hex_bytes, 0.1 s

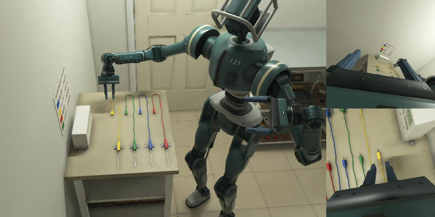R -265 1057 1395, 5 88 -47, -100 0 -10, 26. L 307 683 820, -99 7 12, 9 -34 94, 110. Base. Camera 1144, 2 63 78, 100 -3 0

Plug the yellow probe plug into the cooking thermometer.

7FE7FF81D7FC7DC811C29800800800800800800000800800800
